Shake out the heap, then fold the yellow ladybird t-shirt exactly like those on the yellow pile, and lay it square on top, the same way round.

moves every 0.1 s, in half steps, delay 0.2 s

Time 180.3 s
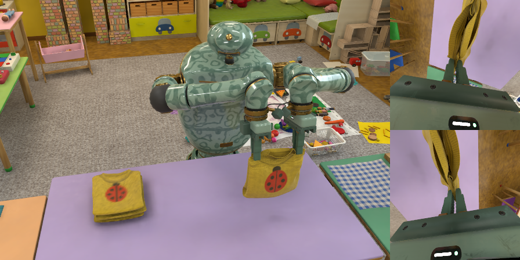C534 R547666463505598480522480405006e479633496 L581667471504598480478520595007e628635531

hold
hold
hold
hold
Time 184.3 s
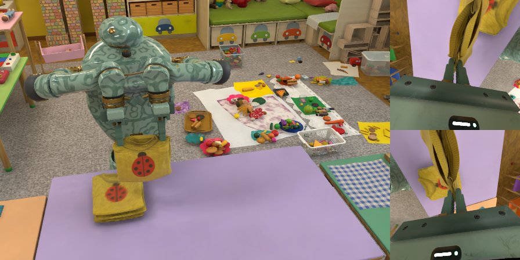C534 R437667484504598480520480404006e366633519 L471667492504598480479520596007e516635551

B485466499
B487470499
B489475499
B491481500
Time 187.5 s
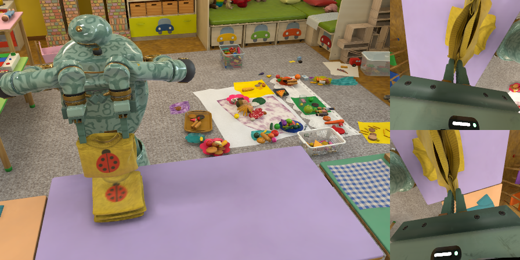C534 R412667485505597478520477405006e345634524 L446667493504597477480523595007e492637555

R516504454486500497500 L518506455488500498500
R516506454486500497500 L515506456489500496500
R513506456489500496500 L513506456489500496500
R511508455488500498500 L511508457490500498500
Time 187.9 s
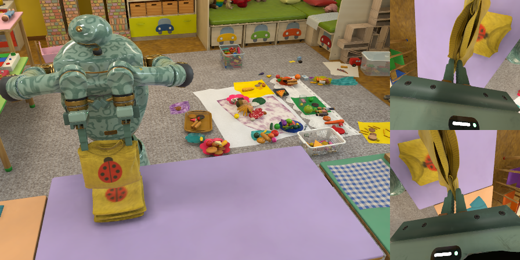C534 R415667477506596471519471406006e349636523 L449667484506596471480530594007e490639553

R511512457488500498500 L511512457490500498500
R510518459490500498500 L510520459490500498500
R508522461490500498500 L510524463490500498500
R507520469490500498500 L507524469492500498500
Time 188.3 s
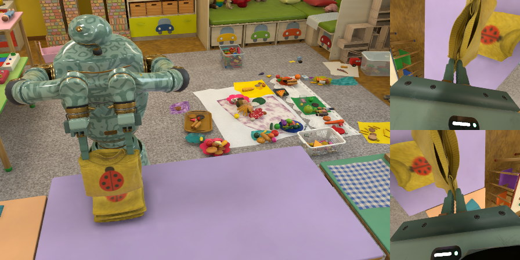C534 R418669467507593465519464409006e354640523 L452669474508593465481536591007e487642551

R504518478 L504518478494500499500
R502510490 L502510490
R500504498498500500500
R500500502
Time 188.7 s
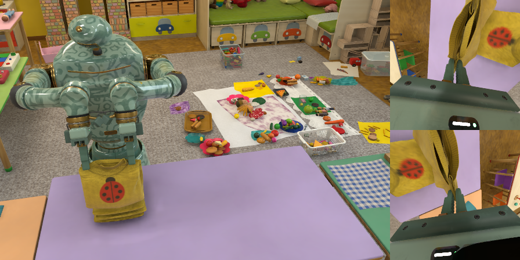C534 R419674461508592461519460410006e357643523 L453673468508592461482540590007e484646549

hold
hold
hold
hold
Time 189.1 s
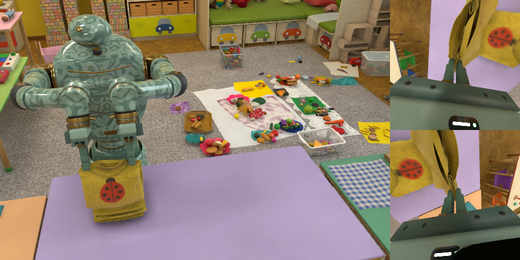C534 R419674461508591460519459411006e357644522 L453674468508591460482540590007e484647549

R500498502
hold
hold
hold
hold
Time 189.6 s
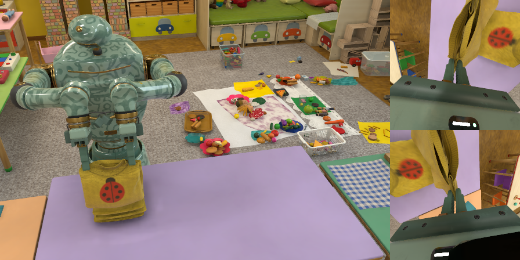C534 R419673461508591460519459410006e357643523 L453673468508591460482540590007e484647549

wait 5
R500510498 L500510498
R501522494 L501520494
R502532492 L502530490
R501532494498500500500 L501534494498500500500
R500526502494500499500 L497528504494500499500
R497518514492500498500 L497518514492500498500
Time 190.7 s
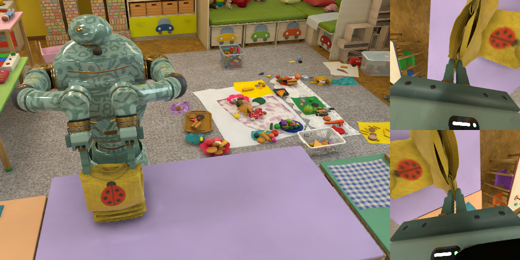C534 R419677460508591460519460410006e358646522 L454677466508592461482540590007e484649548

R492514527490500498500 L495512525490500498500
R490512539492500498500 L492510537490500498500
R488510547492500498500 L491508545490500498500
R490510549492500498500 L490508549492500498500
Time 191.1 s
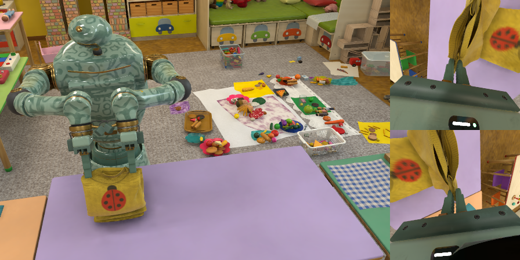C534 R419681462509589456518455413006e352648521 L453682469509589456482545587007e489652550

R490510549492500498500 L490510549492500498500
R490512547492500498500 L491510545492500498500
R490514541490500498500 L491512541490500498500
R491516535490500498500 L492516537490500498500
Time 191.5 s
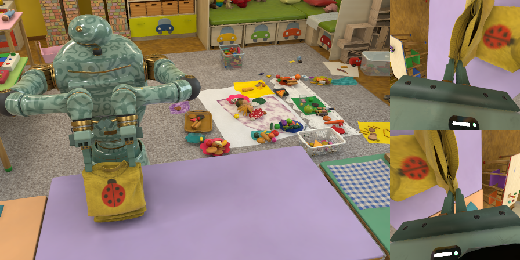C534 R417684473510586449517448416006e341649520 L451684480510585449483552584007e499653555

R493520535490500498500 L493520533490500498500
R493522535490500498500 L493520533488500498500
R493522533488500498500 L493520533488500498500
R491522533488500498500 L493522533488500498500
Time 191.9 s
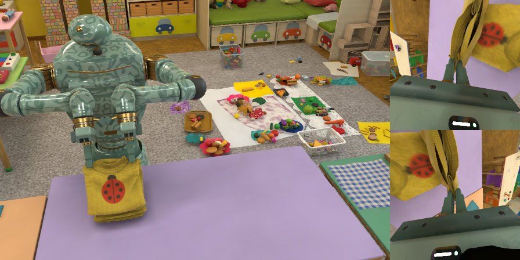C534 R415687480512582444517442420006e337649520 L449687486511582444484558580007e503654557

R492524531488500498500 L493524531488498498500
R494526529488500498500 L494526529489500496500
R494528529488500500500 L494526527491500496500
R494528527490500500500 L494526527490500498500
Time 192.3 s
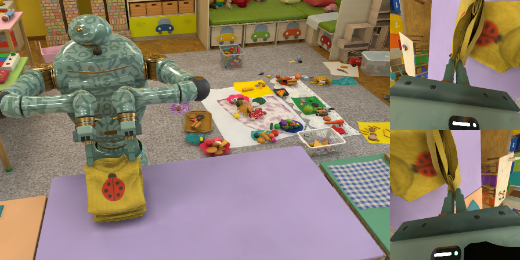C534 R414692487514576436515435426006e334652520 L448692494513575436484566574007e507658559

R495528525490500498500 L494528527488500498500
R493530525488500498500 L495530525488500498500
R493532525488500498500 L495532523488500498500
R495532523488500498500 L495532523488500498500
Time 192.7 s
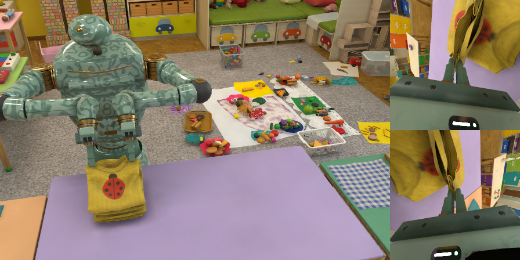C534 R413697493515570430514429431006e333654520 L447697500514570430486572568007e508661560

R496534522488500498500 L496534522488500498500
R496534522488500498500e511510498 L496534520488500498500
R497528516490502498500 L497528516490500498500
R498520510492500498500 L498522512494498499500
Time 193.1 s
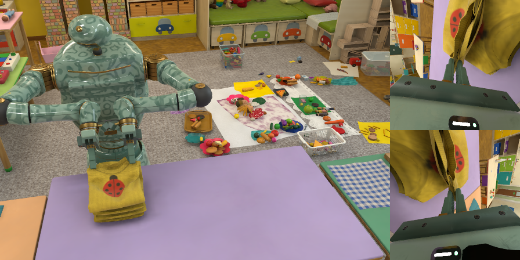C534 R412703497516565425513424437006e334658519 L446703504515564425487577563007e508665560

R499512506496500499500 L498512508
L497504504498500498500
R500502502
L500502500500500500500
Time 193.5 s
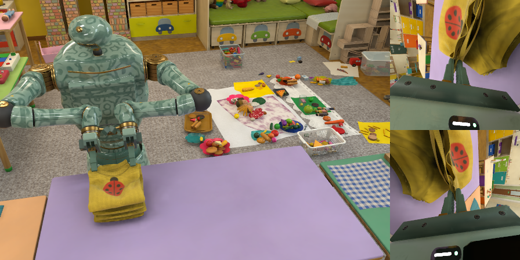C534 R411707499517560422512420441006e335660519 L445708506516560422487580559007e508669560

hold
hold
hold
hold
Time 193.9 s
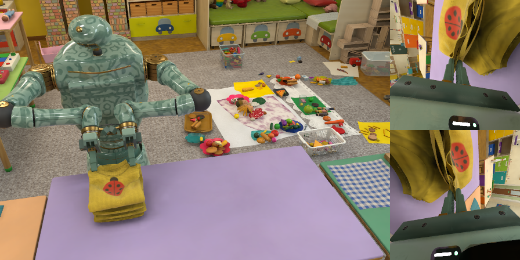C534 R411708499516560422512420441006e336660519 L445708506516560422488580559007e507669560

hold
R498502500
hold
R500502500
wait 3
R499506504496500499500 L499506504498500500500
R499512506 L499512506496500499500
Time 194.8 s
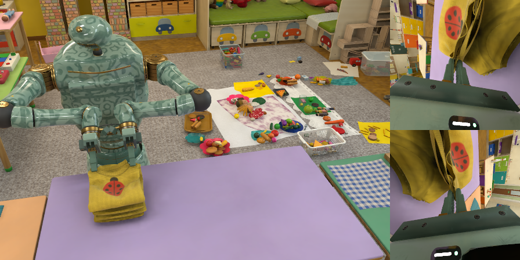C534 R411708499516560422512420441006e336660519 L445708506516560422488580559007e507669560

R496518509494500499500 L498518510494500499500
R496520509492500500500 L498522512492500498500
R498522512490500498500 L498522512492500498500
R498524512492500498500 L500524512492500498500
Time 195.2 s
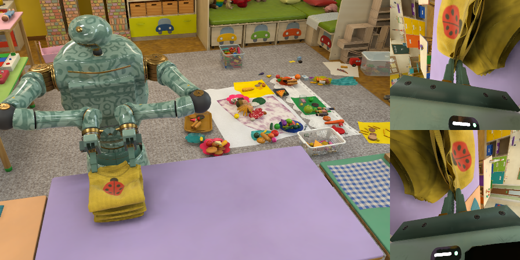C534 R411711501517557420512418444006e336663519 L445711508517557420488582556007e507672560

R498524510492500498500 L500524510490500498500e496512501
R498524510490500498500 L498524510490500498500
R498524510490500498500 L498524510490500498500
R496524509490500498500 L498526508492500498500
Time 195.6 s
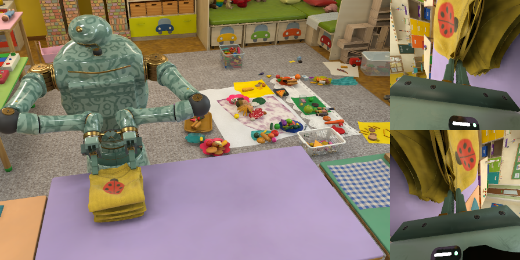C534 R410715503518552416510414449006e338667519 L444715510517552416489586551007e506676560

R499520506492500498500 L499522506494500499500
R499516506496500499500 L499514506494500499500
R499516504500500500500 L500512502
L500508500
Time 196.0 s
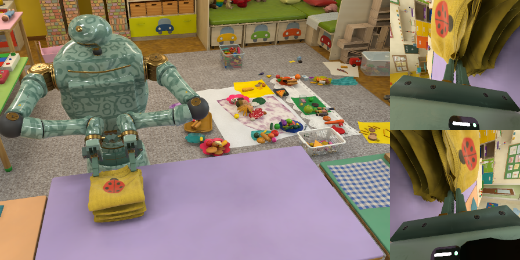C534 R410718504518546413509411455006e339672520 L444719511518547413490588546007e505680561

hold
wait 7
R500504500 L500498500
R500500502 L500494500
R500496502 L502492500
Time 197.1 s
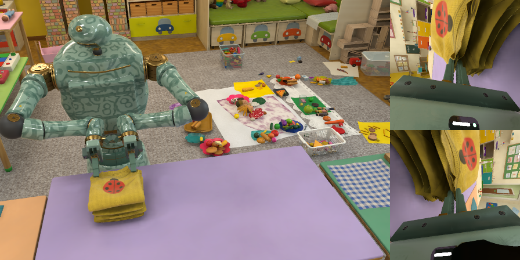C534 R410719504518546413509411455006e340672520 L444719512518546413490589545007e505681561

R500492502 L502492502
L500494502
hold
hold
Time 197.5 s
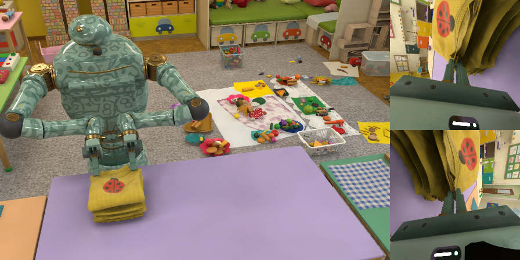C534 R410717505518547414509412454006e339671520 L444718512518547413490588546007e506680561

L500502500
hold
R500500502500500500514 L500502502500500500513
R499498504498500500500 L499498504498500500500
R498502512 L498496510
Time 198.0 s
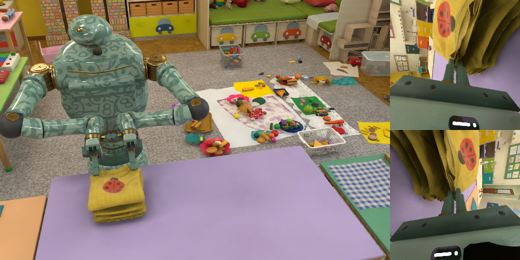C534 R410717504518546413509411455020e339671520 L444717512518547413490588546015e505680561

R496498518 L497496516
R495496523 L496496522e496504499
R495496525 L495496525e496504499
R495498525 L495498525502500500500
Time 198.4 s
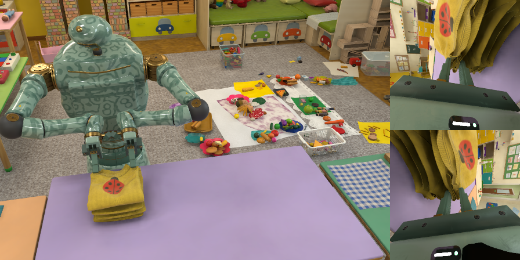C534 R409716507519546413509411455020e339672520 L444716514518546413490589545020e505681561

R495498523504500501500 L495500523504500501500
R496498522506500501500 L496498520504500501500
R494498519505502503500 L496498518506500501500
R496498518507502504500 L496498520508500502500
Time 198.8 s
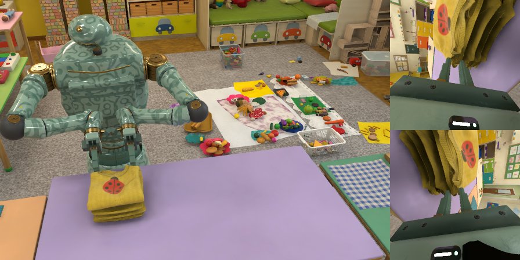C534 R408715512518548414510412453020e340674520 L442715519517548414490588547020e505684561

R496498518508500502500 L496498518508500502500
R497498516508500502500 L497496516508500502500
R497496514508500502500 L497496514508498502500
R498494512508500502500 L498496512510498502500
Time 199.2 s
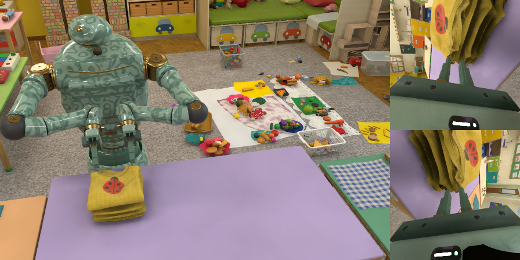C534 R408714516517553417511415448020e341674520 L442714523517552417489585551020e504685562

R498494510510500502500 L498496510510500502500
R498494508510500502500 L498496508508500502500
R499496506508500502500 L501496506508500502500
R499496506508500502500 L499494504508500502500
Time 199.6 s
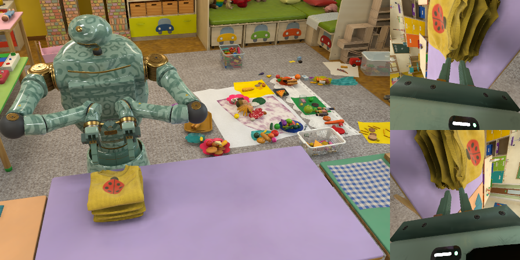C534 R407713518517559421512419442020e340671520 L441713525516559421488581557020e504684561

R499494506508500502500 L499494504508500502500
R499492506508500502500 L499494506508500502500
R499492506508500502500 L499494506508500502500
R499494506508500502500 L499492506508500502500
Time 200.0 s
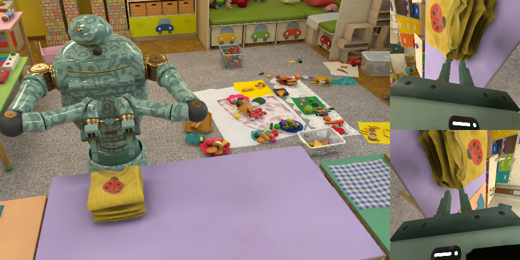C534 R407711519516563424513422438020e340670519 L441711526516563424487578562020e504682561

R499494506508500502500 L499492504510500502500
R499492506510500502500 L499492504510500502500
R499492504510500502500 L499492504508500502500
R499490504508500502500 L499492504508500502500
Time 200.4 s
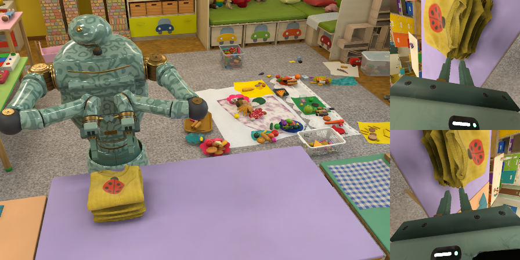C534 R407709520515569429514427433020e339667519 L441709527515569429486573567020e504678559

R497492504508500502500 L499492504508500502500
R499490504508500502500 L499492504508500502500
R499490504508500502500 L499490504508500502500
R499490504508500502500 L500490502508500502500
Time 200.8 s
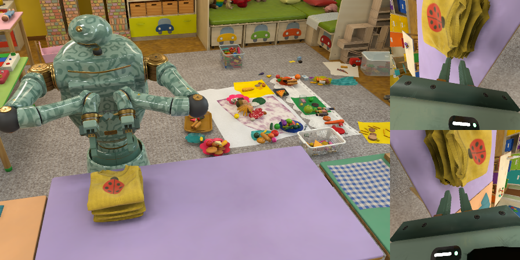C534 R406707521514573433515431429020e338665519 L441707528514572432485569571020e505676559

R500492502506500501500 L500492502508500502500
R500496500504500501500 L500496502
L500498502502500500500
hold
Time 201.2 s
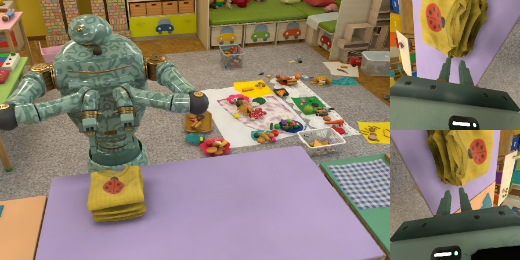C534 R406705521514576436516435426020e337662519 L440705528513576436484565574020e505672559

R500500502 L500502500
hold
hold
R496490499504500501540 L506490501504500501540
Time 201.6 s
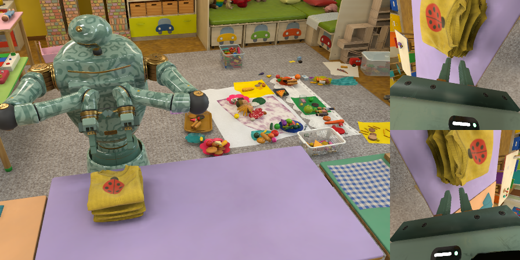C534 R406705521513576437516435425020e337662519 L440705528513576437484564575020e505672558

R490476498508500502540 L512476502508500502540
R482462496514502503540 L517460506512500502540
R476452497516500503540 L521452506516500503540
R472448496518500504540 L527448506520500504534
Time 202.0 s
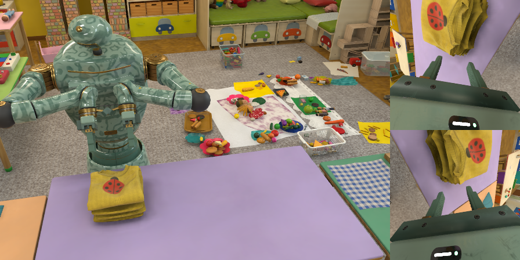C534 R405701521513579440516439423061e336660519 L442701529512579440484561577062e506669559

R470448496518500504519 L529448508520500504500
R469450493516500503500 L531450508516500503500e526460524
R467450493514500503500 L533452507514500503500
R465452493514500503500 L537454508514500503500
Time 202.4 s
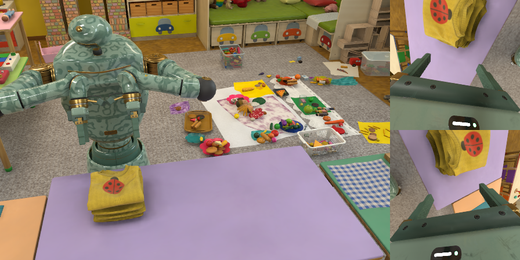C534 R398688520510587452518451415110e325650522 L449688530510587452482549585110e513658565

R463454492514500503500e462474517 L539454508514500503500
R461454492514502503500 L541454509514500503500
R459458491514502503500 L541456509512500502500
R465466493510500502500 L535466509510500500500
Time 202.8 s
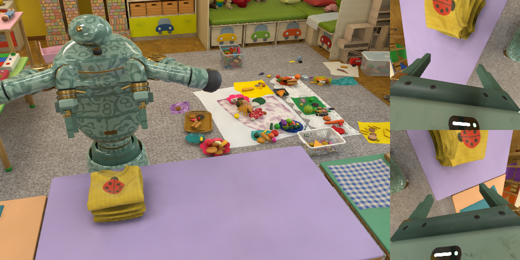C534 R390678518509592461519460410110e317645525 L457678532508592461481540590110e519652571

R474476497506500501500 L525476507508500500500
R486490499 L514490503
R496498499502500502500 L506498501
hold
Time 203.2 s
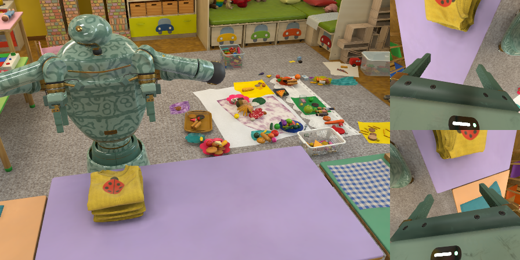C534 R384672517508594466519465408110e311642528 L463672533507594467481534592110e522648576

hold
hold
hold
hold
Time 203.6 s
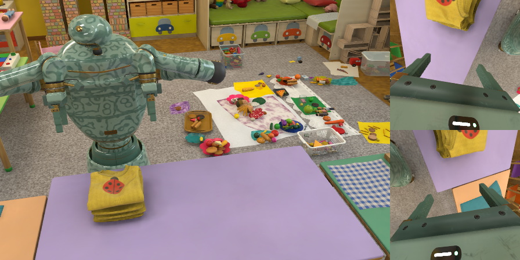C534 R384672517507594467520466408110e312642528 L463672533507594467481534592110e522648576

hold
hold
hold
hold
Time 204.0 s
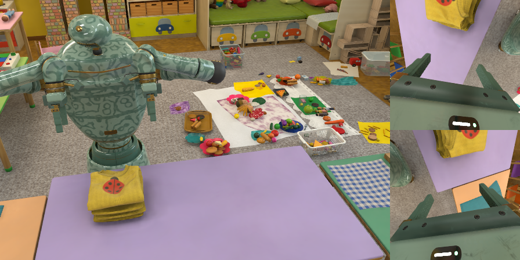C534 R384672517507594466520466408110e312642528 L463672533507594466481534592110e522648576

hold
hold
hold
hold
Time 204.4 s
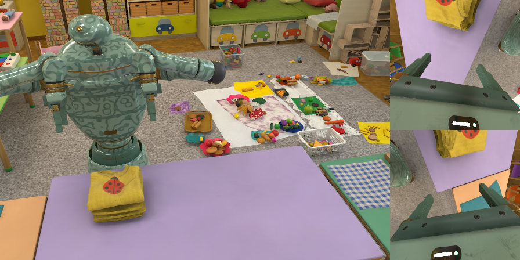C534 R384672517507594466520466408110e312642528 L463672533507594466481534592110e522648576

done
